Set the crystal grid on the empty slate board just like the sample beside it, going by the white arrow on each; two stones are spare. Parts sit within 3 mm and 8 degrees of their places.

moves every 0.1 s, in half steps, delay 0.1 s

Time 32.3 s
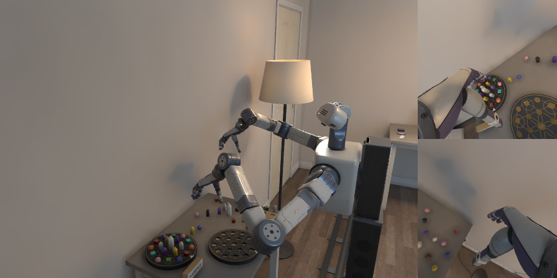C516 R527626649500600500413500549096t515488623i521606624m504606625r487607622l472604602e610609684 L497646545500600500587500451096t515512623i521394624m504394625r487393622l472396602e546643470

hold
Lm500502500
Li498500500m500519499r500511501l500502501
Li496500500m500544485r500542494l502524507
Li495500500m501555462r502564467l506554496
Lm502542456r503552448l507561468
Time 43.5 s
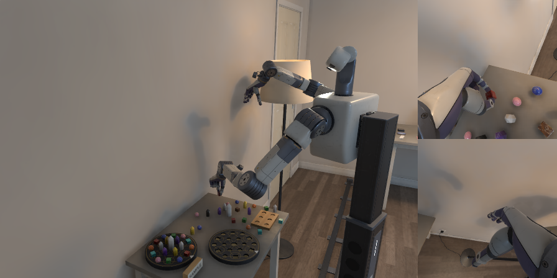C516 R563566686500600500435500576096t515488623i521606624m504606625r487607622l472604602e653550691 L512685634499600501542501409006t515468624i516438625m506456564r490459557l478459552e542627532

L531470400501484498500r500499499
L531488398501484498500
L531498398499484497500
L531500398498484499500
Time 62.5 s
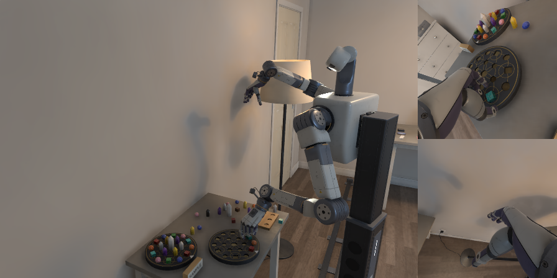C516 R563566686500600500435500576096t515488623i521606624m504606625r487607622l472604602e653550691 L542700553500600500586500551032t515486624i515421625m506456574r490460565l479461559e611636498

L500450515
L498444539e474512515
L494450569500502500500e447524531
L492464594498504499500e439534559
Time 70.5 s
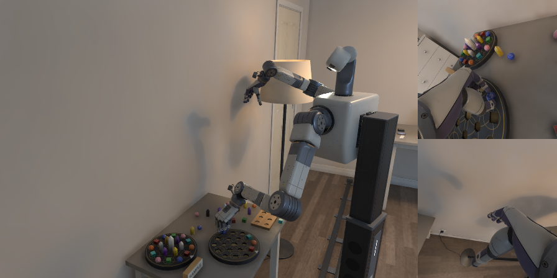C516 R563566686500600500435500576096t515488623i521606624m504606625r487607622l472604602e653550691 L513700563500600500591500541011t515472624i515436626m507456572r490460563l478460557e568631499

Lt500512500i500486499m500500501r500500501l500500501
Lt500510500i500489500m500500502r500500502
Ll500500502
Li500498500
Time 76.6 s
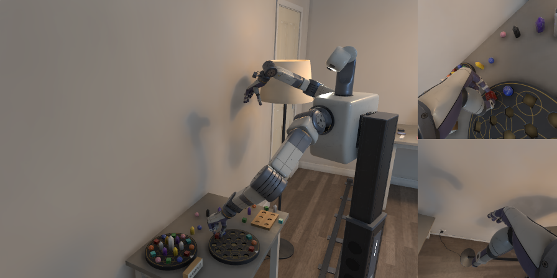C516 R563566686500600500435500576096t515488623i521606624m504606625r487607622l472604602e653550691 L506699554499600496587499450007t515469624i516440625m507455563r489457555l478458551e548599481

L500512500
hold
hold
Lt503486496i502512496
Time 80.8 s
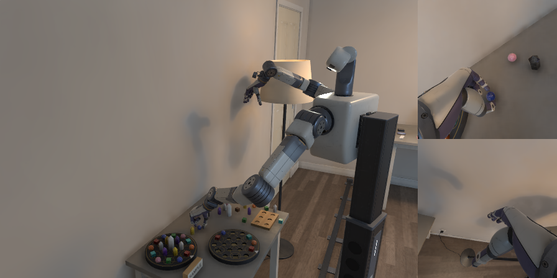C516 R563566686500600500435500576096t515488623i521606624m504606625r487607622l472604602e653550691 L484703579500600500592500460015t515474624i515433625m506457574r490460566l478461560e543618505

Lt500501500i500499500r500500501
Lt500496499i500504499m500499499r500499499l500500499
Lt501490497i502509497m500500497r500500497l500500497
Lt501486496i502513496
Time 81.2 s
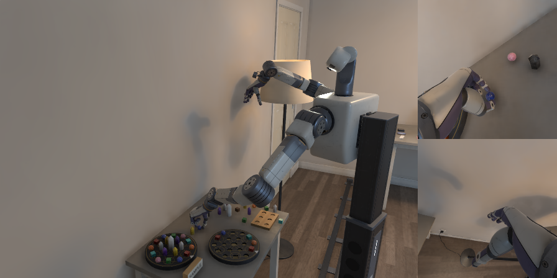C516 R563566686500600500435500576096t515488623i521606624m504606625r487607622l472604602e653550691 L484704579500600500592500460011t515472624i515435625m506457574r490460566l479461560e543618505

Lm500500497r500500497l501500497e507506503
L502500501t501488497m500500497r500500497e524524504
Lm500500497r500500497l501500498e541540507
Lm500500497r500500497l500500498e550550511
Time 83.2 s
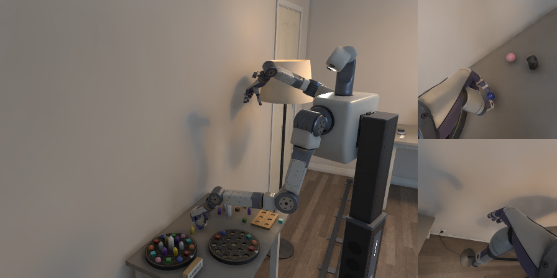C516 R563567686500600500435500576096t515488623i521606624m504606625r487607622l472604602e653550691 L484703579500600500592500460009t515470624i516437625m507455563r490457556l478458551e581646537

L548444445502526501500t501490497i501510497
L566446428502532501500t501489497i501511497
L578458416500534500500t501490497i501510497
L582476411501536498500t501491498i501509498
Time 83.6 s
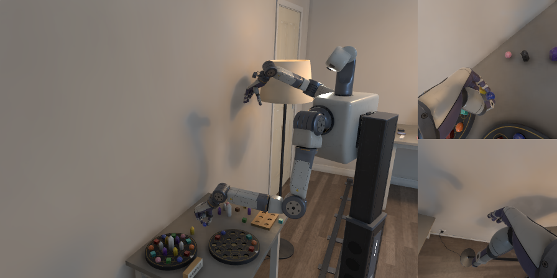C516 R563566686500600500435500576096t515488623i521606624m504606625r487607622l472604602e653550691 L492693570500600500585500447009t515470624i516437625m507455563r490457556l478458551e587645523

L585492410501536498500t501492498i501508498
L583500410501536498500
L583502410501536498500t500494499i501507498e556446398
L583502410501536498500t500495499i501506498m500501501r500500501l501501501e553440408
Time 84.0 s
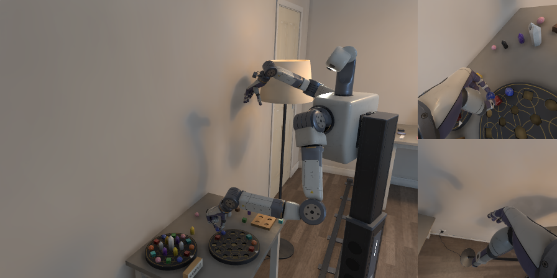C516 R563566686500600500435500576096t515488623i521606624m504606625r487607622l472604602e653550691 L508690553500600500570500428009t516470624i515437625m507455562r490457556l478458551e597638500

L580500411500534500500i501505499m500501502r500501502l501501502e552436416
L583500410500536500500t500495499m500501503e551430424
L578506416501534498500m500500503r500501502l500501502e544438439
L570518424501534498500t500496499i500504499m500500503
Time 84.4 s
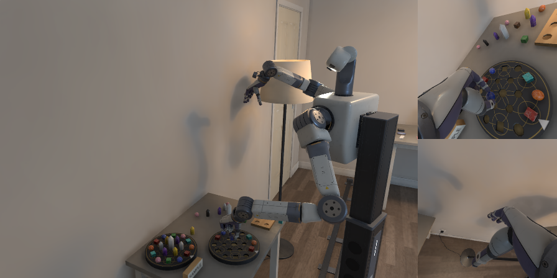C516 R563566686500600500435500576096t515488623i521606624m504606625r487607622l472604602e653550691 L524690536499600500551500414009t515470624i516437625m507456564r490458558l479459552e607626483

L553526443500528500500t501497499i500503499r500501502l500501502
L534530462500520500500t501498499m500500503r500501502
L517526481500510500500i500502500r500501503l501500502
L507520494t500496499i500504499m500500502
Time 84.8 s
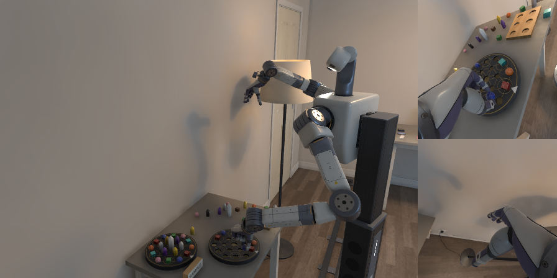C516 R563566686500600500435500576096t515488623i521606624m504606625r487607622l472604602e653550691 L535694524499600500534500406009t516471624i515436625m507456567r490459560l478460554e613618476

Lt500492499i501508498m499500500r500499500
Lt500493499m500500498r500499498l500500498
Li501507498m500500497
Lt500495499i501505499r500499498
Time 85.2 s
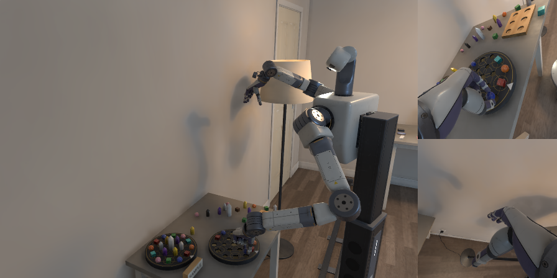C516 R563566686500600500435500576096t515488623i521606624m504606625r487607622l472604602e653550691 L536696523500600500532500405008t515470624i515437625m506456568r490459561l479460555e613619477

Lt500496499i501504499
L500502500t500498499i500503499m500500501r500500501l500500501
L500506500i500502499m500500503r500501502l500500502
L501512498t500498500m500500504r500501503l500500503
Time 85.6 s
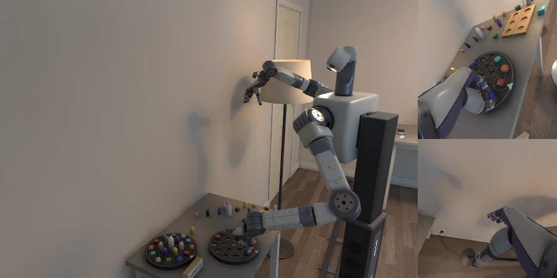C516 R563566686500600500435500576096t515488623i521606624m504606625r487607622l472604602e653550691 L536696523500600500532500405009t515471624i516437625m507456566r490458559l479460554e613619477

L501516498t500496499i500503499
L500518500t500492498i501508498m500500501r499500500l501500500
L499514502501502498500t500491498i501509498m500500497r499500497l501499498
L500510500t501492498
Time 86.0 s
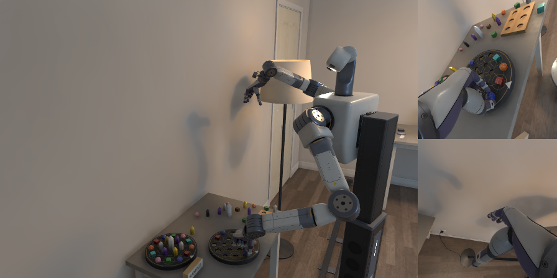C516 R563566686500600500435500576096t515488623i521606624m504606625r487607622l472604602e653550691 L536699523500600500532500405009t515470624i515437625m507456570r490459562l478460556e612620478

L500506500m500500497l500500498
Lt501493498i501507498m500500497r500499497l500500498
Lt501495499i501505499m500499498r500499498
Lt500496499i500504499m500499500r500499500
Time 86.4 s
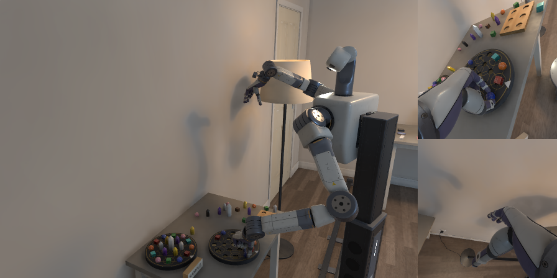C516 R563566686500600500435500576096t515488623i521606624m504606625r487607622l472604602e653550691 L536701523501600500531500405008t515470624i515438625m507456566r490459559l478459554e611621478

Li500503499m500500502l501500501
Lt500498500i500502500m500500501r500500501l500500501
Lt500499500i500501500m500500499r500500499l499500500
L500498500t500502500i500498500l500500499
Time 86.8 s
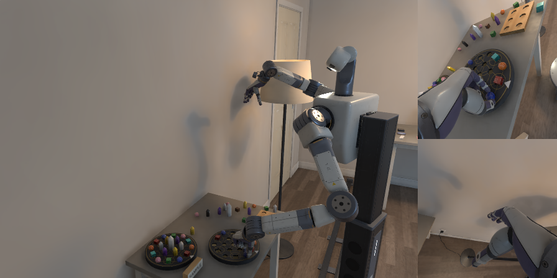C516 R563566686500600500435500576096t515488623i521606624m504606625r487607622l472604602e653550691 L536701523501600500531500405009t515470624i515437625m507456566r490458559l478459553e611621478

Lt500504500i500496500
Lt500511500i500489500m500500502r500501502l501500501
Lt500511500i500488500m500502504
Lm499500506r500503504l501503503
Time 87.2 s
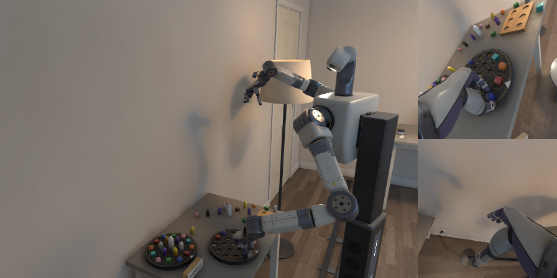C516 R563566686500600500435500576096t515488623i521606624m504606625r487607622l472604602e653550691 L536700523501600500531500405016t515475625i515432626m507456565r490458558l478459553e611620478

Lm499500506r500502504l501502503
Lm500500505l501502503
Lm500500503r500500502
Lr500500502l500500502
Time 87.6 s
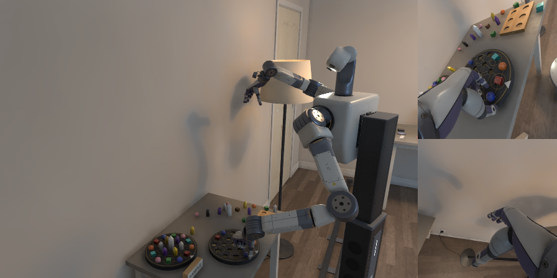C516 R563566686500600500435500576096t515488623i521606624m504606625r487607622l472604602e653550691 L536700523501600500531500405028t515483624i515423626m506456572r490461563l479462556e611620478

Lm500500501
L502494501
L506484507500502500500r500499501l500499501
L517472521500508500500r500499501
L533464540500518500500r500499501l500499501
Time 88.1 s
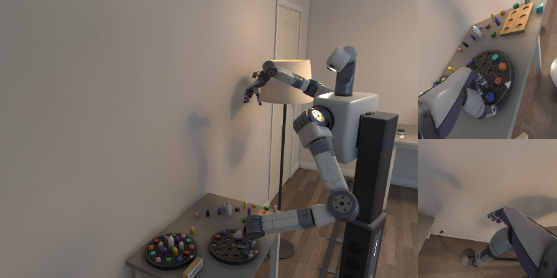C516 R563566686500600500435500576096t515488623i521606624m504606625r487607622l472604602e653550691 L536699523501600500531500405029t515483624i515423626m506457574r490461565l479462558e612620477

L551468564500524500500
L564480583500528500500
L573494593500530500500
L574498596500532500500e508514517
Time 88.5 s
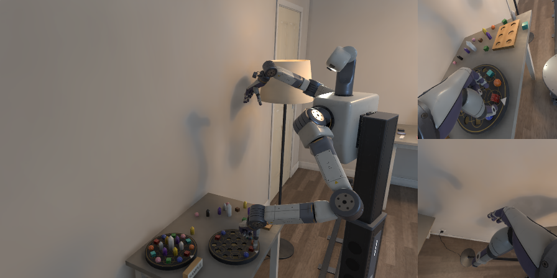C516 R563566686500600500435500576096t515488623i521606624m504606625r487607622l472604602e653550691 L545693534500600500517500402029t515483624i515423626m506457574r490460566l478461559e614618476

L576500596500532500500e507520523
L575500598503532499500e504526526
L576500596503530499500
L577500599501530498500
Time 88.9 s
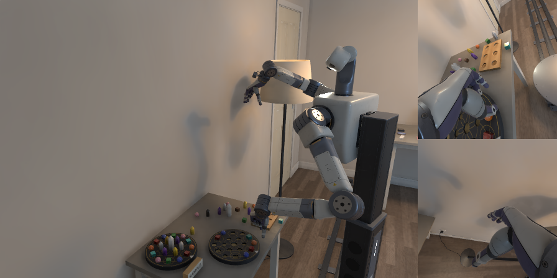C516 R563566686500600500435500576096t515488623i521606624m504606625r487607622l472604602e653549691 L559693552500600499496499400029t515483624i515423626m506457574r490460566l478461559e615621480

L576500596500530500500
L576500596500532500500e494538543
L576504596500532500500e497542553
L574512596501532498500e496546559
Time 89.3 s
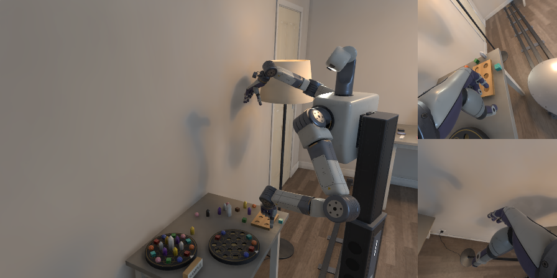C516 R563566686500600500435500576096t515488623i521606624m504606625r487607622l472604602e653550691 L574694571500600500476500403029t515483624i515423626m506457574r490460566l478461559e614627486

L566520583501528498500e489540554
L553524569501526498500e468530538
L536522546500520500500e459518519
L518516523e467510505
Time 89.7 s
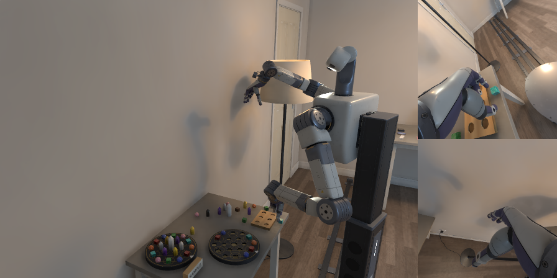C516 R564566686500600500435500576096t515488623i521606624m504606625r487607622l472604602e653550691 L587697587500600499458500409029t515483624i515423626m506457574r490460566l478461559e612635497

Le487504501
L502502501
hold
hold
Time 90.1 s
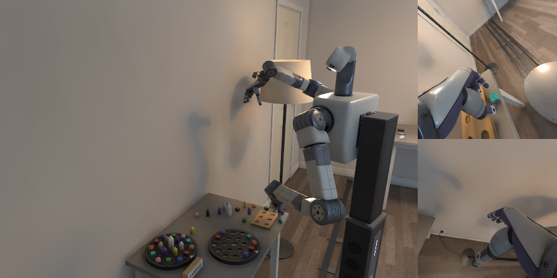C516 R563566686500600500435500576096t515488623i521606624m504606625r487607622l472604602e653550691 L590699590500600499453499412029t515483624i515423626m506457574r490460566l478461559e607636498

hold
L498512499t500494500i500506500
L499522497t500488500i500512500
L499524497t500488500i500513500
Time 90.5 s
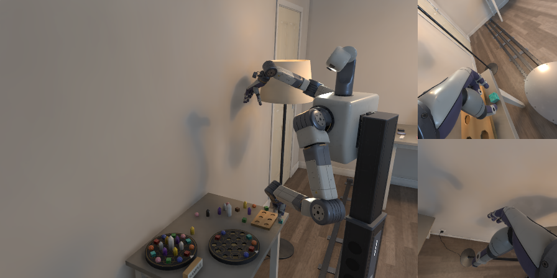C516 R563566686500600500435500576096t515488623i521606624m504606625r487607622l472604602e653550691 L590700590500600499454500411024t515481624i515426626m506457574r490460566l478461559e607637498

L498520499502502501500t500489500i500506500
L498514499t500496500i500506500
L500508500t500497500
Lt500497499i501507499
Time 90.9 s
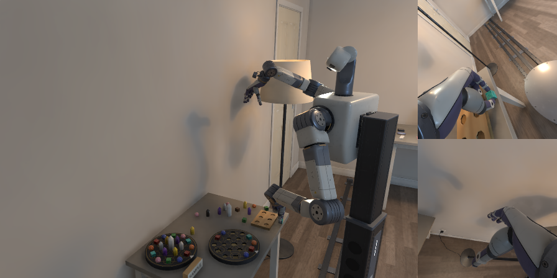C516 R563566686500600500435500576096t515488623i521606624m504606625r487607622l472604602e653550691 L589704590500600500453500412008t515469625i515436626m506457574r490460566l478461559e607637498

Lt501491497i502511496m500500497r500500497l501500498
Lt501490497i502511496
Lt501493498i501508498m500500497r500500497l501500497
Lt501490497i501509497m500500497r500500497
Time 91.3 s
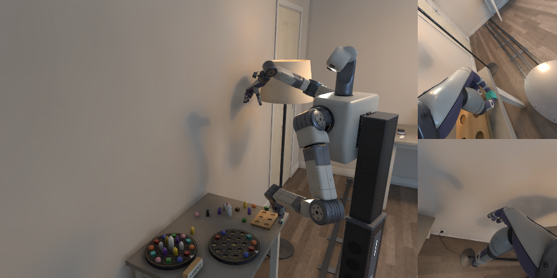C516 R563566686500600500435500576096t515488623i521606624m504606625r487607622l472604602e653550691 L589704590500600500453500412007t515469624i516439625m506456572r490460563l479461558e607637498

L500494500t501487496i501512496m500500497l501500498
L500482500t501488496i501511496m500500497r500500497l500500498
L495464498500498500500t501489497m500500497r500500497l500500498e505496493
L486448492500494500500m500500497l500500498e507492488
